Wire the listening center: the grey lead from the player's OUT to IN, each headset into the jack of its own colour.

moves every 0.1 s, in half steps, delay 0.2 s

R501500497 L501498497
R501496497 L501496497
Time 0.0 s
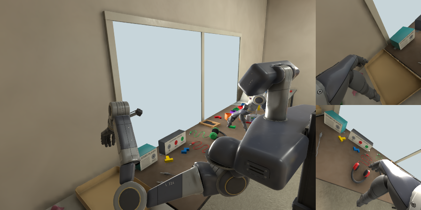C515 R620613508501600500438501578096t515488623i521606624m504606625r487607622l472604602e692613470 L447594428500600500562500421096t515512623i521394624m504394625r487393622l472396602e476597354

R502486499e498488501 L501488497e501488502
R502476499e500476500 L502476499e500476500
R501466497e500466500 L502466499e500466500
R501458497e499458503 L501456497e499460503
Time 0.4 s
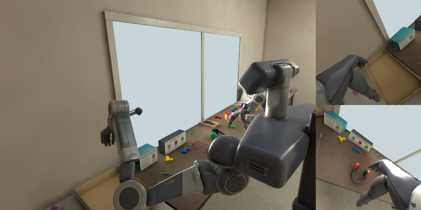C515 R620610508501600500438501578096t515488623i521606624m504606625r487607622l472604602e692612470 L447592428500600500562500421096t515512623i521394624m504394625r487393622l472396602e476596354

R501448497e500450506 L501446497e500452504
R501450497e499452507 L501450497e499454503
R502456499e499458503 L502456499e501458502
R502458499e498458501 L502456499e501458502
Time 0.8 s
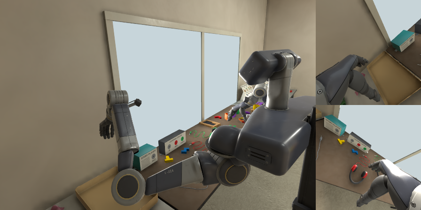C515 R620599508501600500438501578096t515488623i521606624m504606625r487607622l472604602e692600471 L447581428500600500562500421096t515512623i521394624m504394625r487393622l472396602e476584354

R502458499e500458500 L501456497e500458500
R501458497e499458503 L501458497e500458500
R501460497e499460503 L501462497e500462500
R501462497e498464501 L501464497e500464500
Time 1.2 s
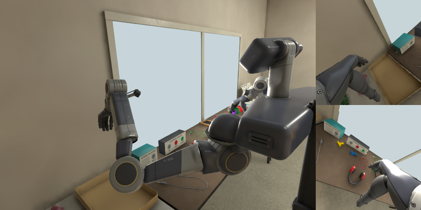C515 R620591508501600500438501578096t515488623i521606624m504606625r487607622l472604602e692593471 L447572428500600500562500421096t515512623i521394624m504394625r487393622l472396602e476577354

R502462499e500462500 L502462499e500462500
R501464497e500462500 L502462499e501464502
R501462497e498462501 L501462497e501464502
R502458499e498460501 L501458497e501460502
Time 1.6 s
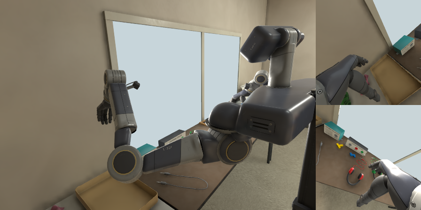C515 R620581508501600500438501578096t515488623i521606624m504606625r487607622l472604602e692582471 L447563429500600500562500421096t515512623i521394624m504394625r487393622l472396602e476566354

R502456499e499456503 L501454497e500456500
R501458497e501460502 L501458497e500460500
R501462497e500462500 L501462497e500462500
R501462497e500462500 L502462499e500464500
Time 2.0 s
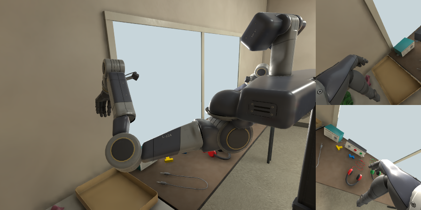C515 R620573508501600500438501578096t515488623i521606624m504606625r487607622l472604602e692575471 L447555428500600500562500421096t515512623i521394624m504394625r487393622l472396602e476559354

R501468497e499468498 L502466499e500466500
R501476497e498476496 L503476497e501476497
Re498488496
L501496497
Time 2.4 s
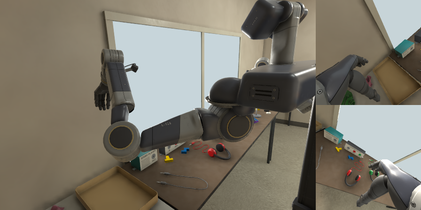C515 R620565508501600500438501578096t515488623i521606624m504606625r487607622l472604602e692566471 L447547429500600500562500421096t515512623i521394624m504394625r487393622l472396602e476550354

R502498499
hold
L502498499
hold
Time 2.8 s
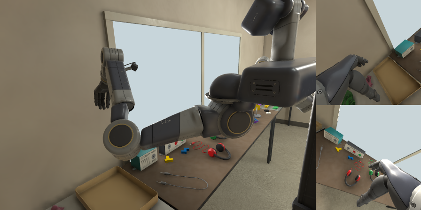C515 R620565508501600500438501578096t515488623i521606624m504606625r487607622l472604602e692566470 L447547428500600500562500421096t515512623i521394624m504394625r487393622l472396602e476550354

hold
Li501500500r500513502l500503502
Li502500500m501500500r501546492l502524507
Li502500500m502500500r502560468l506556494
Lr502547450l507560465
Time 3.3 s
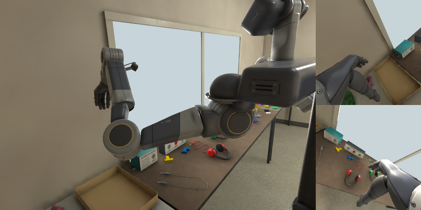C515 R620565508501600500438501578096t515488623i521606624m504606625r487607622l472604602e692566470 L447547429500600500562500421096t515512623i522395624m504394625r488403623l472398604e476550354

Lr502519457l504535454
Lr501504477l501507468
Lr500500492l500499487
hold
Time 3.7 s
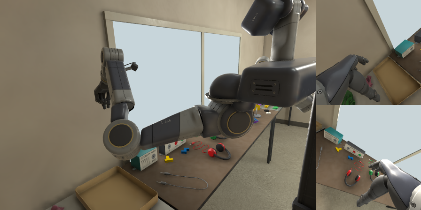C515 R620565508501600500438501578096t515488623i521606624m504606625r487607622l472604602e692566470 L447547429500600500562500421096t515512623i523394624m506394625r490460571l478462568e476550354

Lr500500499l501500498 B502498501
Lr500500499l501500498 B506492502
B512484504
Ll500500499 B518476506
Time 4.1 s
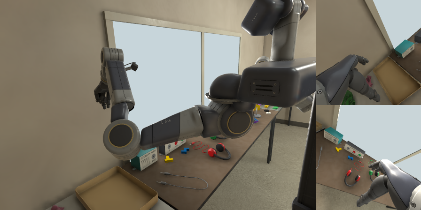C515 R620565508501600500438501578096t515488623i521606624m504606625r487607622l472604602e692566471 L447547429500600500562500421096t515512623i523394624m506394625r490460567l479461561e476550354

B523470508
B527464509
B532458511
B535454512
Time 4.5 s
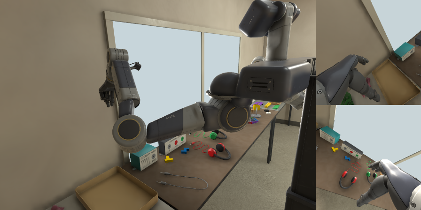C515 R621565523501600500436501577096t515488623i521606624m504606625r487607622l472604602e694566484 L450547439500600500563500423096t515512623i523394624m506394625r490460566l479461560e480549364

B537451513
B539449513
B541448514
B541447514
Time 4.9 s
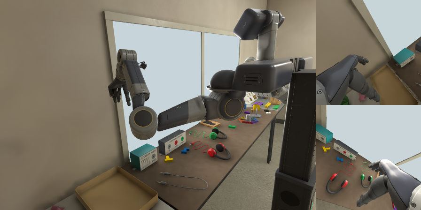C515 R622565549501600500433501575096t515488623i521606624m504606625r487607622l472604602e696566512 L454547459500600500566500425096t515512623i523394624m506394625r490460566l479461560e487549384

B540447514
B539449513
B537452512
B534456512
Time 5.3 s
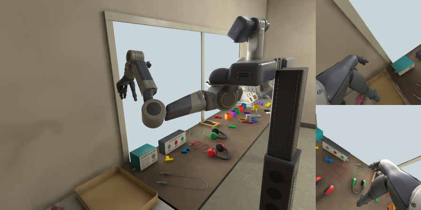C515 R622565582501600500430501571096t515488623i521606624m504606625r487607622l472604602e698566552 L459547485500600500570500429096t515512623i523394624m506394625r490460566l479461560e495550413

B530461511
B526466509
B521472507
B516479505
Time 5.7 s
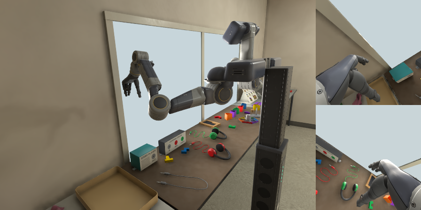C515 R621565603501600500428501569096t515488623i521606624m504606625r487607622l472604602e698566572 L461547501500600500572499431096t515512623i523394624m506394625r490460566l479461560e499550428

B511486504
B505493502
hold
hold
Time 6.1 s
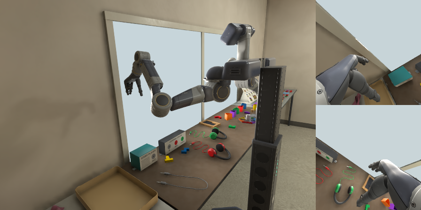C515 R621565614501600500427501568096t515488623i521606624m504606625r487607622l472604602e697566586 L462547509500600500573500432096t515512623i523394624m506394625r490460566l479461560e501550438

hold
hold
hold
hold
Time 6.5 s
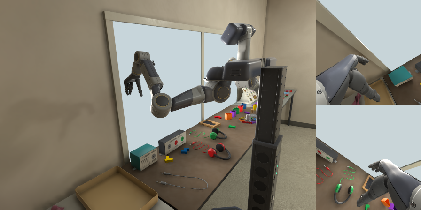C515 R621565612501600500427501568096t515488623i521606624m504606625r487607622l472604602e697566586 L462547507500600500573500432096t515512623i523394624m506394625r490460566l479461560e502550438

hold
hold
hold
L507514495500492500500t500498501i500503501m500502500
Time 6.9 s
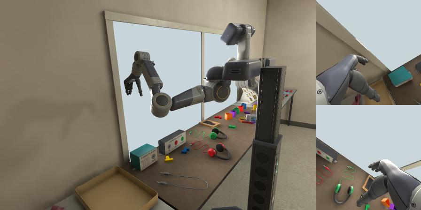C515 R621565613501600500427501568096t515488623i521606624m504606625r487607622l472604602e697566587 L462547508500600500573500432096t515512623i523394624m506394625r490460566l479461560e501549439

L513534495500484500500t500490501i500513501m500510500
L520554492500476500500t500489501i500514501m500512500
L526566489500468500500t500487501i501511500m500512500
L528572489500464500500t500488500i501510500m500512500
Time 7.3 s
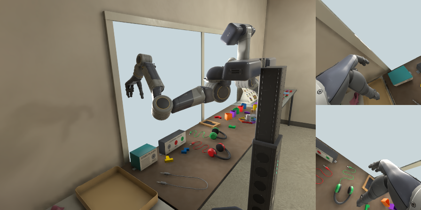C515 R621565613501600500427501568096t515488623i521606624m504606625r487607622l472604602e697566587 L463552507500600500579500438088t515506624i523404626m506400625r490460566l479461560e502552438

L528572489500464500500t500488500i500511500m500512500e517542484
L525572488500464500500t500489500i500511500m500512500
L525572488500464500500t500489500i500511500m500512500
L528572489500466500500t500490500i500511500m500512500
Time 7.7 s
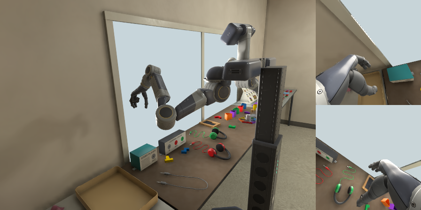C515 R621565613501600500427501568096t515488623i521606624m504606625r487607622l472604602e697566587 L470570505500600500594500465055t515489625i524420626m506418625r490460566l479461560e507565433

L528572489500466500500t500491500i500506500m501505500
L525572488500464500500t500497500i500504500m501505500e519540503
L525572488500464500500t500497500m500503500e520538502
L528572489499464498500t500497499i500503499m500502499e522540506
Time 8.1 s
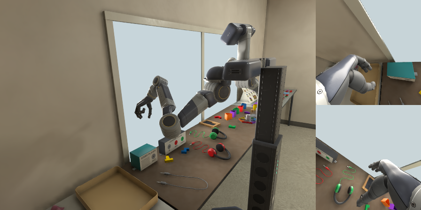C515 R621565613501600500427501568096t515488623i521606624m504606625r487607622l472604602e697566587 L475585503500600500599500488035t515479625i524429626m506428625r490460566l479461560e511574433

L528572489499466498500t501489498i499506499m500505499r500499498l500499498e523542510
L526572489500466500500t500499500i500499500m500500501r500499500l500499500e524542512
L525572488498464501500m500499501l500500501e527542513
L526572489498464501500i500497500r500500501e528540515
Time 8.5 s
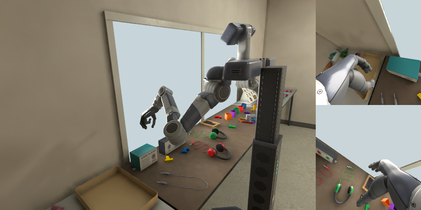C515 R621565613501600500427501568096t515488623i521606624m504606625r487607622l472604602e697566587 L481601501500600500599499515024t516472623i523434625m507433625r490460565l478461559e516583435

L526574489500464500500e531540513
L525574488500466500500e533540512
L527572487500466500500e534538514
L527572487500464500500e536536515
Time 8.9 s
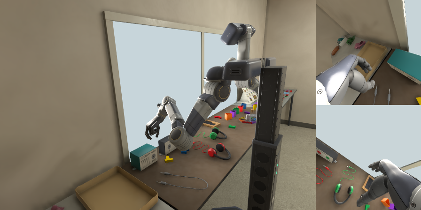C515 R621565613501600500427501568096t515488623i521606624m504606625r487607622l472604602e697566587 L487620499500600500589500545030t515476624i523431625m506431626r490459566l478461560e525594438

L525572488500464500500e537534517
L526572489500464500500e537534517
L526572489500466500500e538532519
L525572488499466498500e540528518
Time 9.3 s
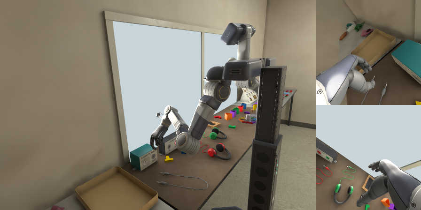C515 R621565613501600500427501568096t515488623i521606624m504606625r487607622l472604602e697565587 L492634497500600500576500565030t515476624i523431625m506431626r490459566l478461560e531600440

L525572488500464500500e538526519
L527574487500464500500e536524520
L525572488500466500500e534522521
L523566488500468500500e530516520
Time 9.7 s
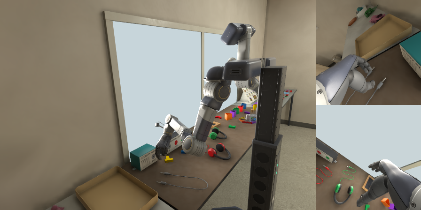C515 R621565613501600500427501568096t515488623i521606624m504606625r487607622l472604602e697566587 L498650495500600500555500583030t515476624i523431625m506431626r490459566l478461560e540607445

L521558489500472500500e522512517
L514542492500480500500
L509526496500486500500
L505510496
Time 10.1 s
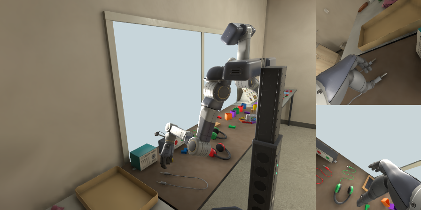C515 R621565613501600500427501568096t515488623i521606624m504606625r487607622l472604602e697565587 L503665493500600500535500594030t515476624i523431625m506431626r490459566l478461560e546611449

L503502497
hold
hold
L500508500502500499500
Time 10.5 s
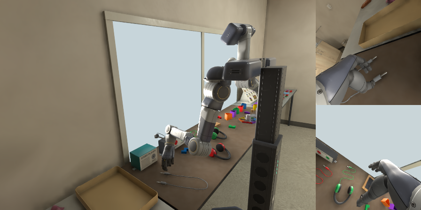C515 R621565613501600500427501568096t515488623i521606624m504606625r487607622l472604602e697566587 L503667492500600499531501595030t515476624i523431625m506431626r490459566l478461560e548612450

L500520500502498499500
L501530497
L501538497500496500500
L502538499
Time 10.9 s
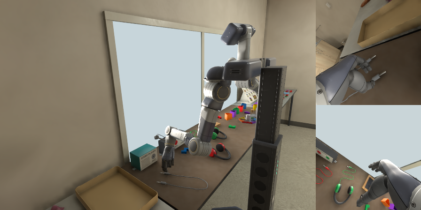C515 R621565613501600500427501568096t515488623i521606624m504606625r487607622l472604602e697566587 L503671493500600500530500595030t515476624i523431625m506431626r490459566l478461560e548612451

L502532499
L499524498
L499514498
L499506498
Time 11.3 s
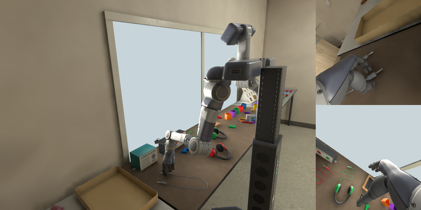C515 R621565613501600500427501568096t515488623i521606624m504606625r487607622l472604602e697566587 L504678493500600500528500596030t515476624i523431625m506431626r490459566l478461560e548612452

hold
hold
hold
Lt500494500i500504500m500505500
L501504497
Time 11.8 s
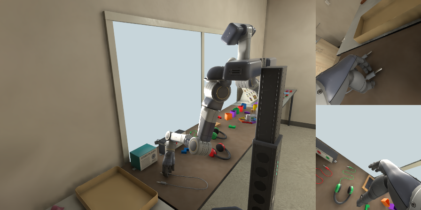C515 R621565613501600500427501568096t515488623i521606624m504606625r487607622l472604602e697566587 L503679493500600500529500596030t515476624i523431625m506431625r490459566l478461560e548612453

Li500504500m500505500
Lt500494500i500504500m500505500
Lt500494500i500504501m500505500
Lt500493499i500504500m500505500
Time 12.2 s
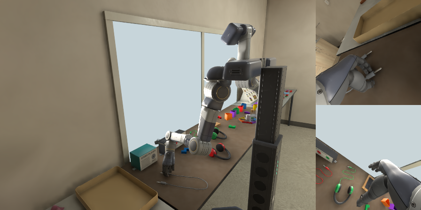C515 R621565613501600500427501568096t515488623i521606624m504606625r487607622l472604602e697566587 L504679493500600501529499596024t515474625i523435625m506436625r490459566l478461560e548612453

Lt501491499i500505500m500505500
Li500506500m500505500
Lt501493500i500505500m500506500
Lt500497499i500502499m500501499
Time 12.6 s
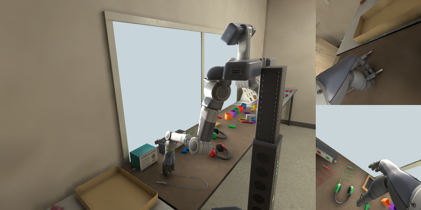C515 R621565613501600500427501568096t515488623i521606624m504606625r487607622l472604602e697566587 L504679493500600501529499596013t515470625i523441626m506442626r490459566l478461560e548612452

Lt501490497i499503498m500503498r500500499l501500499
Lt501483495i499506498m499506497r500500497l501500497
Lt502479493i499508497m499508496
Lr500500497l501500497
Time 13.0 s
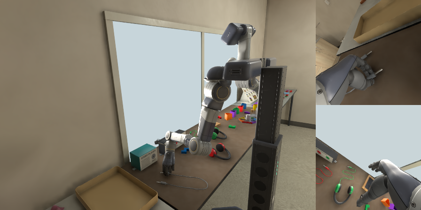C515 R621565613501600500427501568096t515488623i521606624m504606625r487607622l472604602e697566587 L504679493500600501529499596011t515469625i523443625m507443625r490460566l479461559e548612452

Li498508497m499509496r500500497l501500497
Lr500500497
Lr500500497l500500498
hold
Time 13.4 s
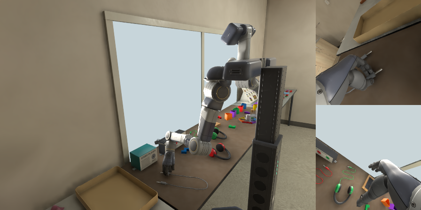C515 R621565613501600500427501568096t515488623i521606624m504606625r487607622l472604602e697566587 L503679493500600501529499596010t515468625i524443625m506444625r490460561l479461555e548612452

Li499509497m500509496r500499497l500500498
L501492497500502500500
L503472501502506499500e500498489
L505454507507512497500r499499498l500499499e504498483
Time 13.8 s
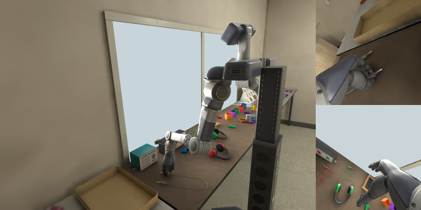C515 R621565613501600500427501568096t515488623i521606624m504606625r487607622l472604602e697566587 L504678493500600501529499596010t515468625i524443625m506443626r490459558l479461553e549612452

L508448510511522495500e516500476
L511452511515530494500e519500473
L511462511514532492500r500498499l500499499
L509470511514530492500
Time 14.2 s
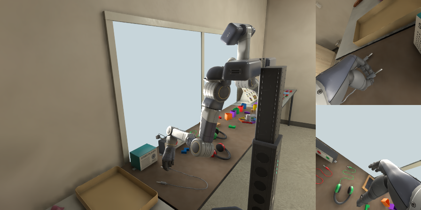C515 R621565613501600500427501568096t515488623i521606624m504606625r487607622l472604602e697565587 L505669495503600507541492591010t515468625i524443625m506443626r490458556l478460552e550612449

L506474510515530490500
L506478509514532488500
L507480508513532488500
L507482508511528489500
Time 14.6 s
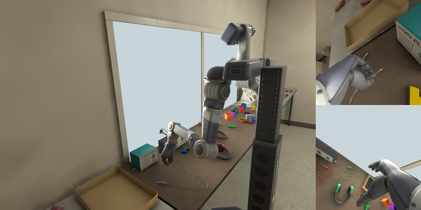C515 R621565613501600500427501568096t515488623i521606624m504606625r487607622l472604602e697565587 L507662499515597517562478575010t515468625i524443625m506443626r490457556l478459551e553611441

L506486509511526489500
L505490507510522492500
L503492503507514495500
L503494501503508497500e489494494
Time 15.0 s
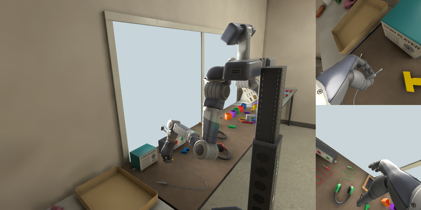C515 R621565613501600500427501568096t515488623i521606624m504606625r487607622l472604602e697566587 L509659501526594521574467559010t515468625i524443625m506443626r490457556l478459551e552609437

hold
hold
hold
hold
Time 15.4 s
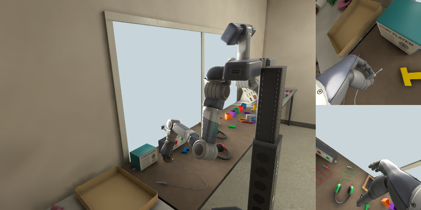C515 R621565613501600500427501568096t515488623i521606624m504606625r487607622l472604602e697566587 L509658502528594521576465556010t515468625i524443625m506443626r490457556l478459551e550608436

hold
L500500496
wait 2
L501500497
hold
L498500501
L489508509500496500500
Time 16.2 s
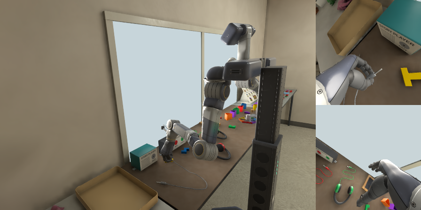C515 R621565613501600500427501568096t515488623i521606624m504606625r487607622l472604602e697566587 L509658501528594521575465556010t515468625i524443625m506443626r490457556l478459551e551608435

L474518521500492500500
L459528536500488500500
L448534547501484502500e448494552
L443530551501486502500e434484550
